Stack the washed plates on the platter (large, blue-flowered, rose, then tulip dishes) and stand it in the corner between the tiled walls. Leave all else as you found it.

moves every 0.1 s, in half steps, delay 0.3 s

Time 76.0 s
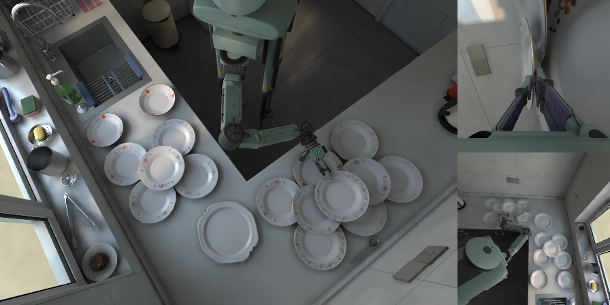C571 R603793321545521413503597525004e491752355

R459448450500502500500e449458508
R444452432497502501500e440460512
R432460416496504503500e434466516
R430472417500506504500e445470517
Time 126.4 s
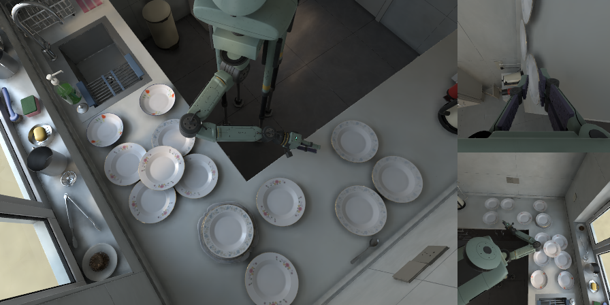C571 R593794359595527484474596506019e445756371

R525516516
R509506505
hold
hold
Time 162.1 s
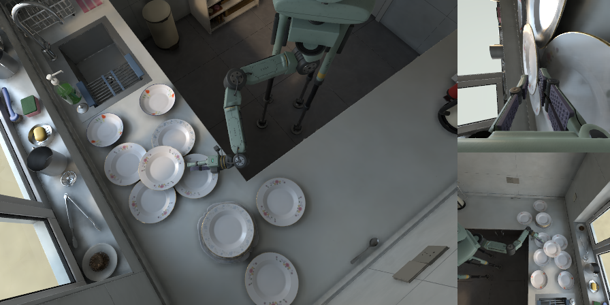C571 R442793336403526498526597500020e496747422

R472504501499500502481
R486500501
R496498500
hold
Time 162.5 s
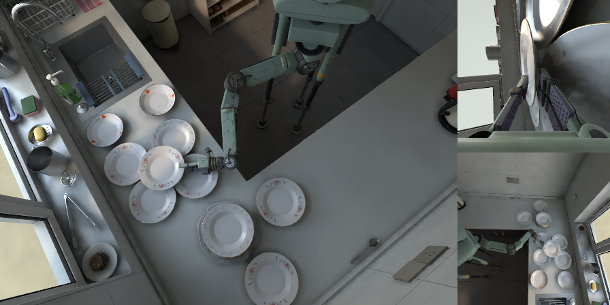C571 R431797335403525499525597501019e496751421

R503494499
R511476497
R524454495500498500500e501466503
R552440490500494500500e501456507
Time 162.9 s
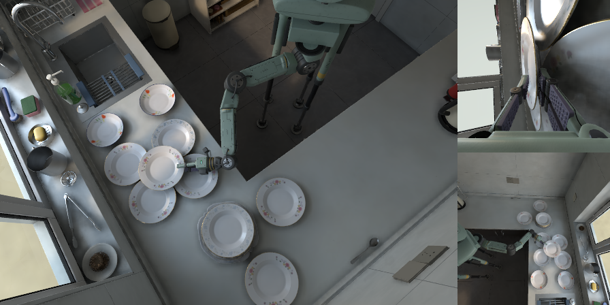C571 R429797335403525499525597500013e496751421

R579436487499492502500e502452508
R597444486499488502500e503458506
R603456489501486503500e503466506
R605468492501484503500e502472508
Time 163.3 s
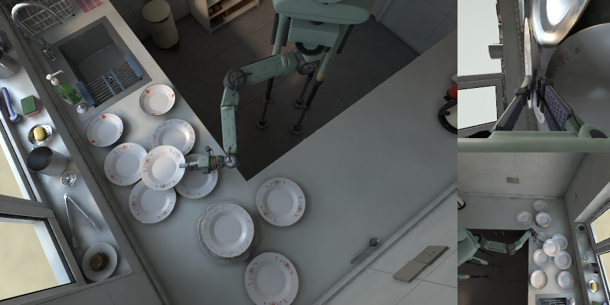C571 R435790334403526497526597501005e496746422

R610472495500482504500e503472506
R609478497498480503500e504474505
R611480498499478502500e505476503
R611484498501476503500e504482500
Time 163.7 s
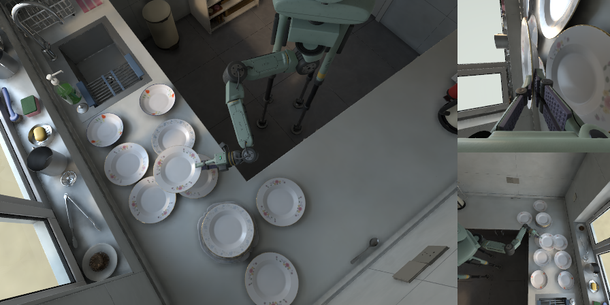C571 R456781332404527487526596504004e496738424

R610486495500474504500e505486496
R612488492498472503500e508484491
R614490488499470502500e510484487
R613492483499468502500e510488483
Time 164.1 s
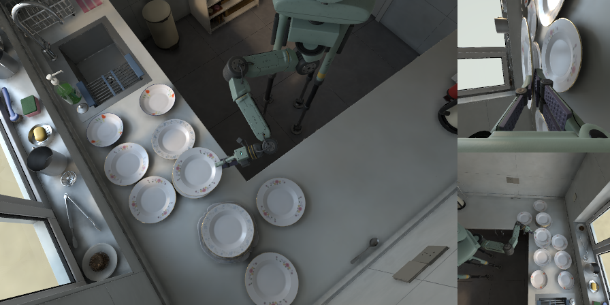C571 R483777332409526470525596509004e497732426

R613492478499466502500e514492476
R612494471498464503500e514494471
R610498463498464503500e514496467
R607500452497462501500e516500463
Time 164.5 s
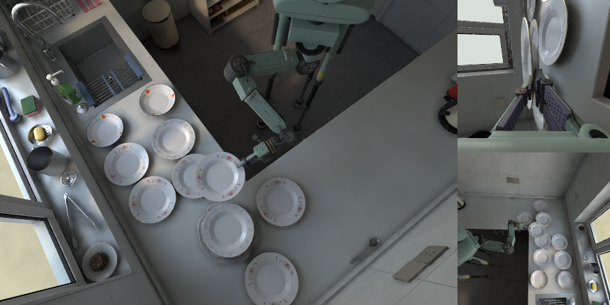C571 R506776329418527450523596514004e499729423

R604502446497462501500e517502461
R597504442497464501500e521504459
R594508434499464502500e523510455
R589508426499466502500e524514454
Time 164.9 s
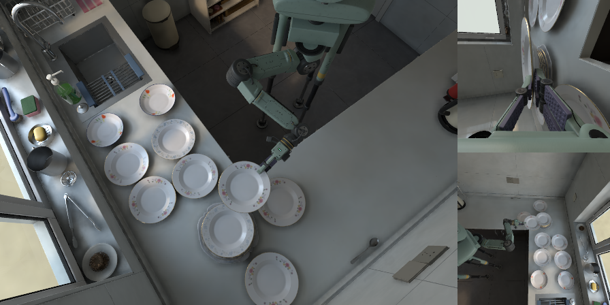C571 R527775322432527432519596519004e502729418

R587510423497468501500e526516450
R581510421497472501500e529518448
R576514421497474501500e532522447
R577518419497476501500e536526444
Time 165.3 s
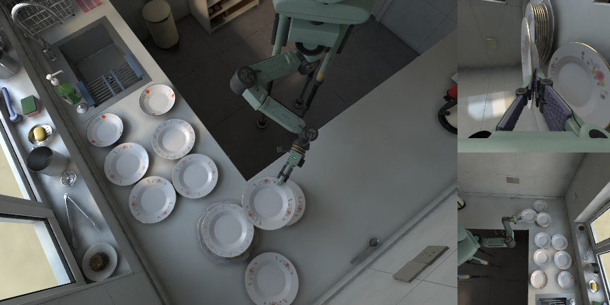C571 R547777309452527417513596524004e506731409

R576520421497478501500e537532445
R579524420497480501500e544534442
R577532424496482500500e547534444
R576540430496484500500e552542444
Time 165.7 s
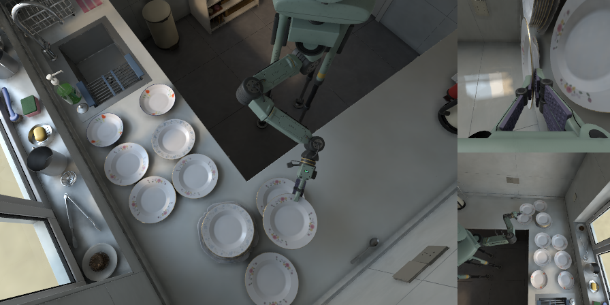C571 R565781290471528408508596526004e515736395

R570550441497488501500e552548449
R556556458e548552456
R534552476e535544469
R515532490e517524486
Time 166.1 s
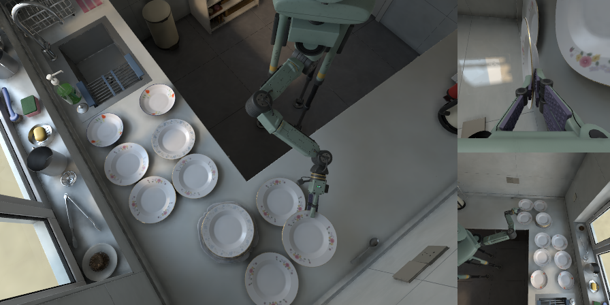C571 R582789275483528405505596527004e526744383

hold
R497498501497500501500
hold
R500498500495500502500
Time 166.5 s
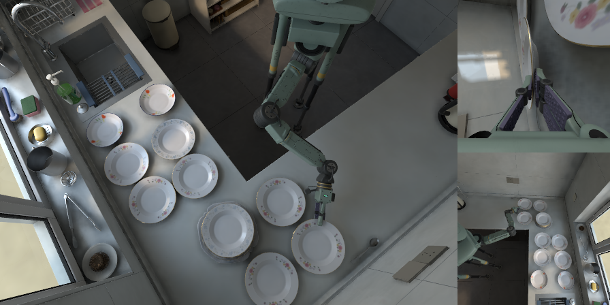C571 R589798270484528405505596527004e530750379

R500498500
R500504500
R500514500
R502520501
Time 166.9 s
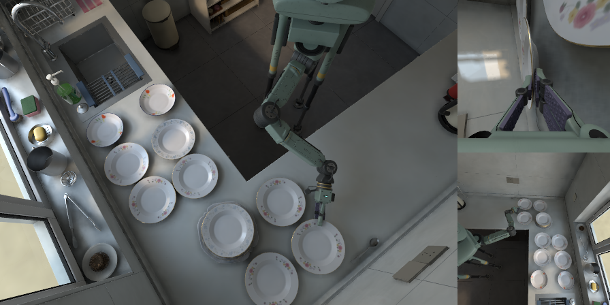C571 R588798270484527405504596526004e530750379

R502520501495500502500
R500512500
R500508500
R500504500500500500514
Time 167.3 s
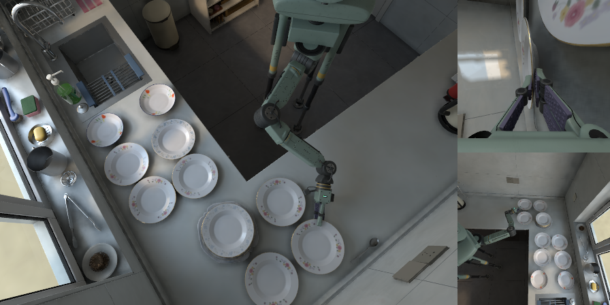C571 R589801270484527405504596526004e531752379

R502500501500500500513
hold
hold
hold
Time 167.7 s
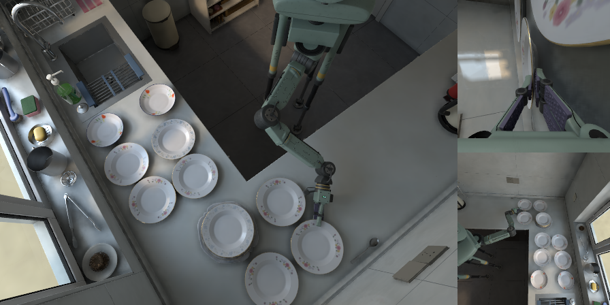C571 R588804270484526405504597526005e531754379

hold
R500502500
R500504500
R502502517
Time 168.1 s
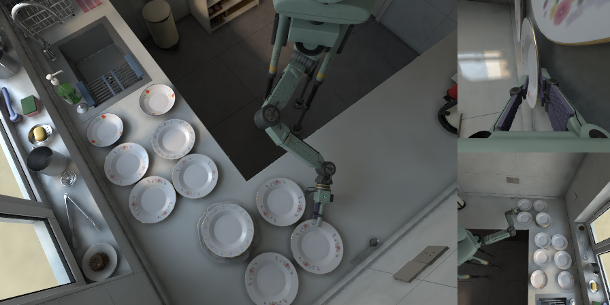C571 R589803270484526405504597525019e531754379

R508494548
R511482570e477480517
R513472579e473470519
R500462578e470466525
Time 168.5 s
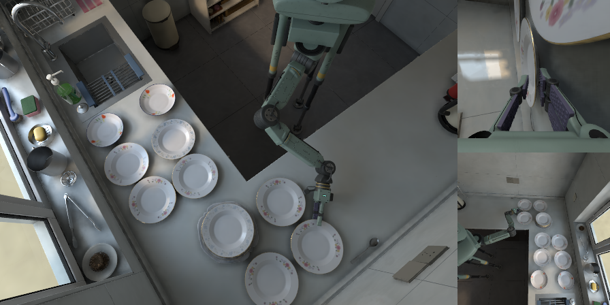C571 R589803275484526405504597525019e529754380

R477450574500504500500e463460534
R448452569500508500500e454462545
R425456564500514500500e446462555
R410468559500518500500e450470557
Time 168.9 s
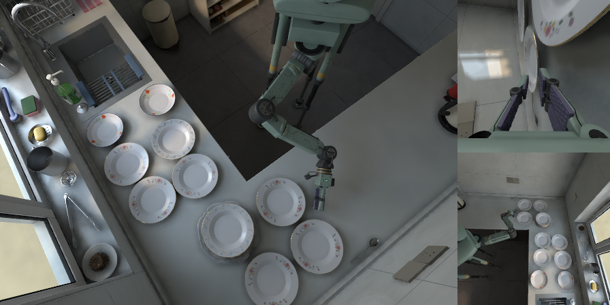C571 R590797289484526405504597525019e525749383

R400478556500522500500e451476559
R398482551500524500500e456480558
R397486548500528500500e461486554
R395488549500530500500e466488552
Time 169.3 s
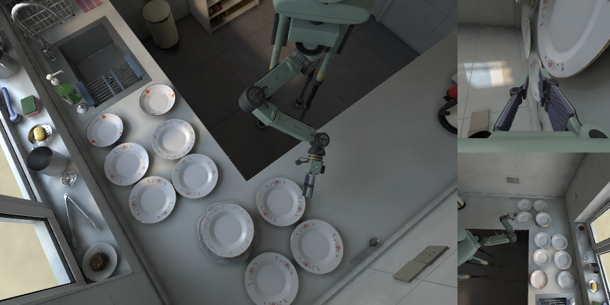C571 R574789302475526407506597525019e514742394

R394490551500532500500e470490550
R394492551500534500500e474492547
R395494553500536500500e477494545
R398496555502536501500e477498545
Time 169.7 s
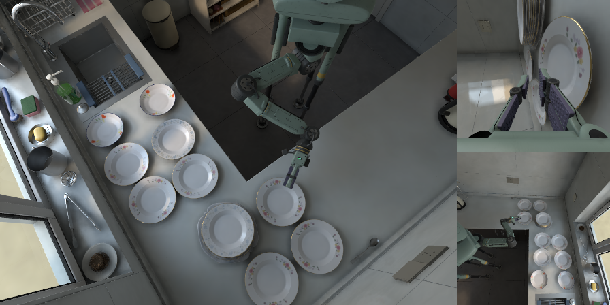C571 R550786314456526414512597523019e504738409

R396496559502538501500e481496542
R400498561500538500500e481500542
R403502563499538502500e482500540
R403502567499536502500
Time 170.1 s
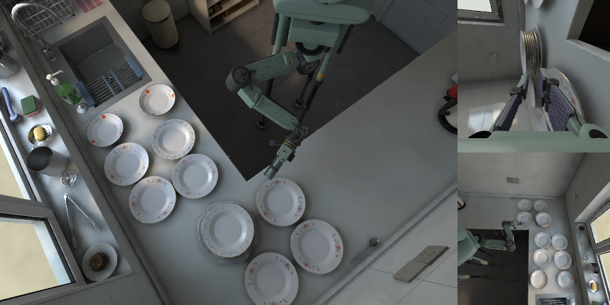C571 R531785324438526426517596520019e500737416

R405502571500536500500
R411504569500534500500e485504547
R412506572500534500500e486504549
R412508575500532500500e489500553
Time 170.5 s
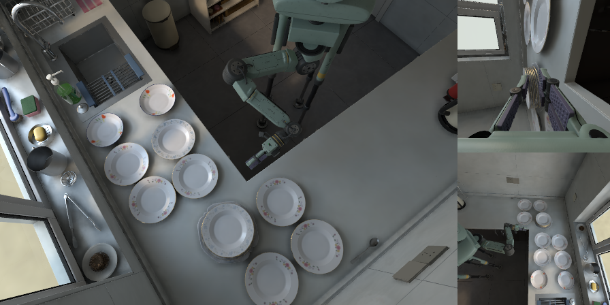C571 R511785337421526444521597515019e496737426

R413510577500532500500e489500556
R415510574500530500500
R416512572500526500500
R415518574502524501500
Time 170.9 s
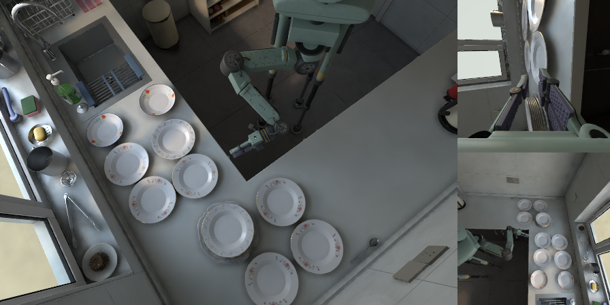C571 R492787352411526464524597510019e493737437

R413520573502522501500e496500560
R415526567500518500500e499498559
R413532561500514500500e501504556
R424536547500510500500e500512546
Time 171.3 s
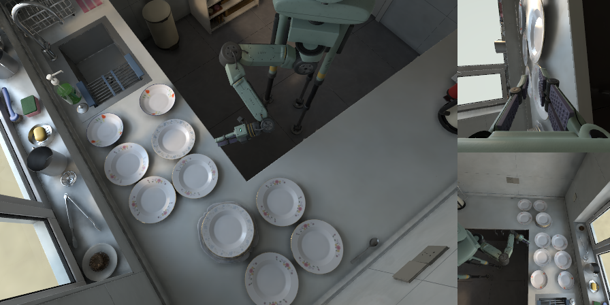C571 R474790367405526481525597505019e491738450

R443536528e500514525
R465528513500502500500
R485514506
hold
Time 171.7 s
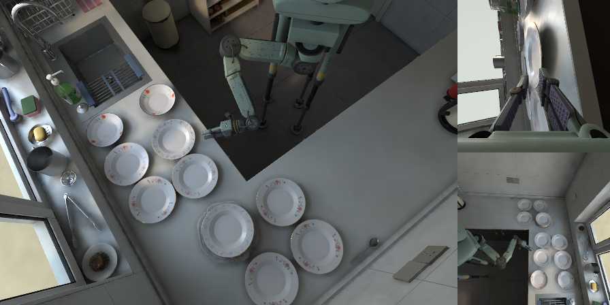C571 R456797379404526490526597503019e491740462

hold
hold
R479514497
R457526494499500502500
R444526494
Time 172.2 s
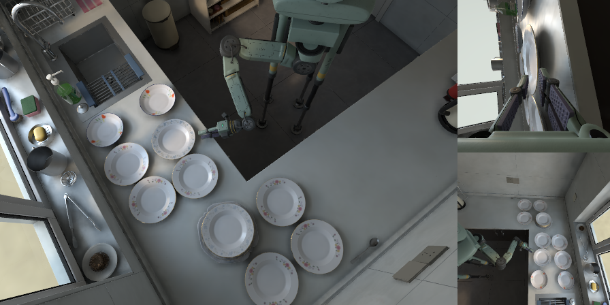C571 R454799380404526490526597503019e491741463

R448516494
R461506496e500500500
R473504499500498500481e501494498
R486500497e500498500
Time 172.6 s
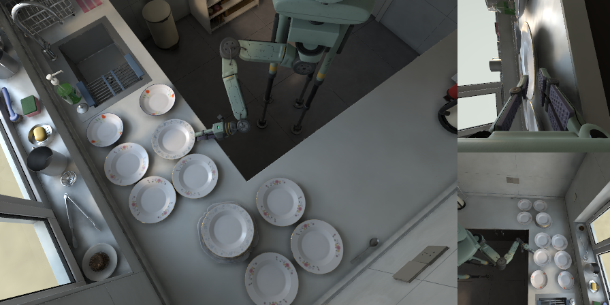C571 R445803379404525490525597502019e490744462

R496498500e500502500
Re501496498
R500494500
R504472493
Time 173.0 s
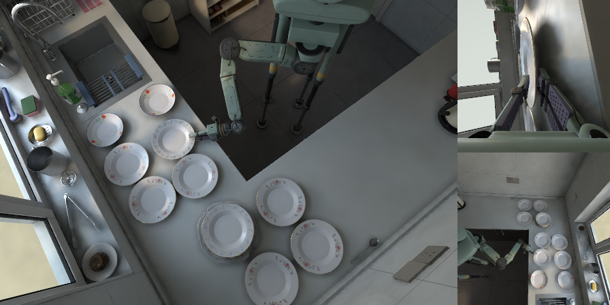C571 R440804378404525490525597503013e490744462

R511450485
R520430468499496502500
R533422450499492502500
R545428431501488503500e505464462
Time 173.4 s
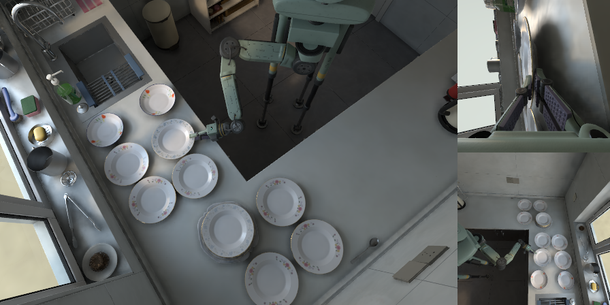C571 R440802378404526490526597503004e490742462

R550438423500486504500e505468455
R554448416501482503500e505478450
R556454412500480500500e507480451
R557462410499478502500e507484451
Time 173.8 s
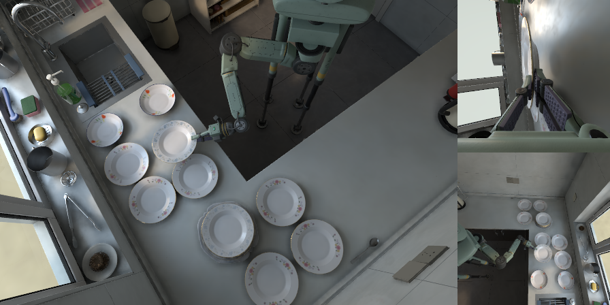C571 R447788368405528485528596504004e492735459

R557466410499478502500e507488451
R558470409500476500500e508492449
R559474407500474500500e508494452
R559480407500474500500e509496450
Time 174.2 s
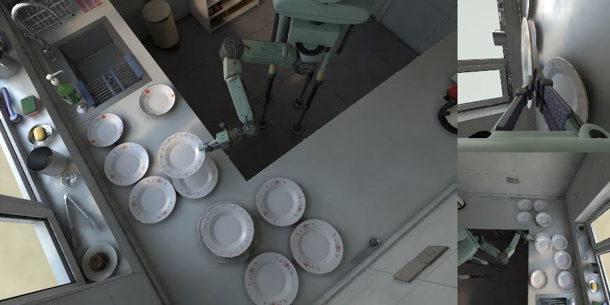C571 R459779350408529473528596509004e493730449

R560480405500474500500e511496447
R559484407499476502500e511500447
R557488406499476502500e513506443
R557492406500478500500e514510442
